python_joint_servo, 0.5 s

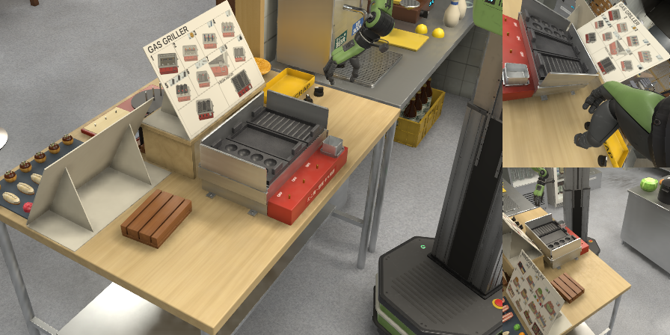R joints -53 71 130 -65 91, 258 -401 1028, -11 -11 -99, 86 -51 -3, 52, tips 15 13 124, 24 80 125, 6 80 125, -10 40 66. Torso joints 931. Base. Camera 1542 888 2008, -46 -65 -60, -81 58 0
arm.servo_j([-0.930, 1.239, 2.275, -1.139, 1.590])
arm.gripper.move(0.052)
arm.move_thumb(0.015, 0.013, 0.124)
arm.move_index(0.024, 0.080, 0.125)
arm.move_middle(0.006, 0.080, 0.125)
arm.move_ring(-0.010, 0.040, 0.066)
torso.move(0.931)
base.move(0.000, 0.000, 0.000)

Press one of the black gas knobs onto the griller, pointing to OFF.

arm.servo_j([-0.776, 1.052, 2.104, -1.218, 1.651])
arm.move_index(0.024, 0.081, 0.125)
